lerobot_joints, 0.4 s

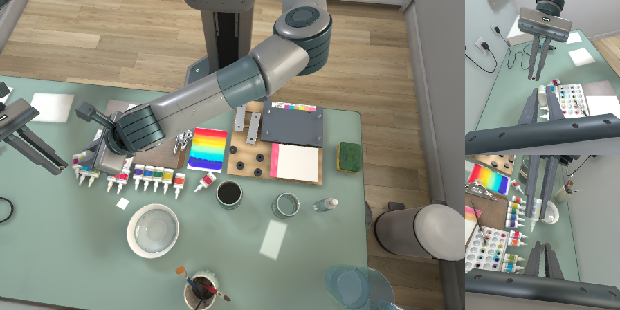R joints 90 57 -81 86 -74 59 -63, 754 -318 188, 44 52 -73, 89 -15 43, 11. L joints 102 3 -104 65 -44 38 133, 725 -240 208, 11 -77 -62, -99 -5 -12, 19. Torso joints 558. Base. Camera 863 145 770, -31 -5 -95, -12 99 -1
{"right_j1.pos": 90.3, "right_j2.pos": 57.5, "right_j3.pos": -81.3, "right_j4.pos": 86.3, "right_j5.pos": -74.1, "right_j6.pos": 58.8, "right_j7.pos": -63.0, "right_grip.pos": 9, "left_j1.pos": 101.8, "left_j2.pos": 3.3, "left_j3.pos": -103.9, "left_j4.pos": 65.0, "left_j5.pos": -44.4, "left_j6.pos": 37.7, "left_j7.pos": 132.8, "left_grip.pos": 15, "t1.pos": 558.2, "forward.pos": 0.0, "left.pos": 0.0, "turn_left.pos": 0.0}

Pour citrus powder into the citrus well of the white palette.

{"right_j1.pos": 89.9, "right_j2.pos": 67.7, "right_j3.pos": -78.0, "right_j4.pos": 87.5, "right_j5.pos": -68.7, "right_j6.pos": 64.7, "right_j7.pos": -71.5, "right_grip.pos": 0, "left_j1.pos": 115.3, "left_j2.pos": -11.5, "left_j3.pos": -123.0, "left_j4.pos": 73.3, "left_j5.pos": -49.1, "left_j6.pos": 39.0, "left_j7.pos": 158.3, "left_grip.pos": 14, "t1.pos": 558.2, "forward.pos": 0.0, "left.pos": -0.1, "turn_left.pos": 0.0}
